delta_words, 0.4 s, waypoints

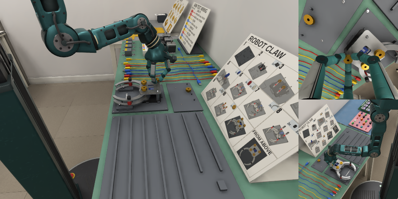R 24 379 681, -1 100 0, -98 -1 -19, 19, tips 0 -18 151, 15 8 151, -16 9 151. Base. Camera 446, -1 58 81, 100 2 0

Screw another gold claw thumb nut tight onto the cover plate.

R right 1 up 1 cw 50 close 15t500517491i481488487m522487486 B500500500
